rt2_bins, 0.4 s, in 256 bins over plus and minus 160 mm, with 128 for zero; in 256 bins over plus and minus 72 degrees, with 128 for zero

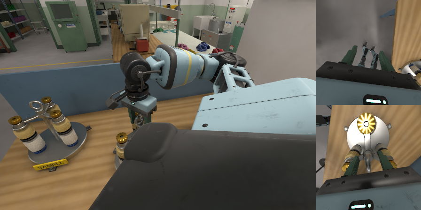R 323 -376 222, 1 1 -100, 98 -18 1, 56. L 398 253 316, 0 1 -100, 31 -95 -1, 64. Base. Head -66 38. Camera 121 -79 581, 32 -72 -61, -91 -41 0

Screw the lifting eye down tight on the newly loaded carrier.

0 128 128 128 128 128 131 126 128 128 128 128 128 128 107 128 128 128 128 128
